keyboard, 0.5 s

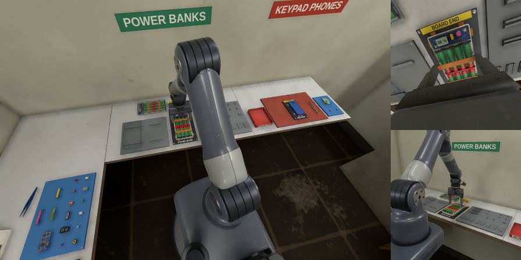R -80 694 543, 0 100 -1, 98 0 20, 91. Base. Camera 1525, 0 83 56, 100 0 0

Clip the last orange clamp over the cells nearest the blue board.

> f5 w1 x10
